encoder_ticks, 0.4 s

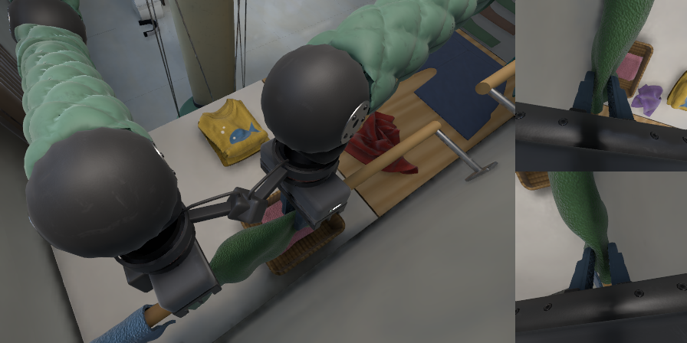R joints 62 -3 -36 61 34 -97 -84, 1012 109 425, 23 18 -96, 83 49 29, 20. L joints 78 40 -77 88 68 -90 -13, 930 243 424, 21 9 -97, -84 -50 -22, 20. Torso joints 934. Base. Camera 1031 163 798, -42 6 -91, 4 100 5
2754,2015,1636,2746,2431,944,1089,20,2937,2498,1171,3047,2820,1026,1897,20,934,0,0,2048

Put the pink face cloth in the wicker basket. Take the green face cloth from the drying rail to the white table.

2754,2017,1636,2752,2430,942,1091,14,2938,2499,1173,3049,2823,1024,1897,16,935,0,0,2048
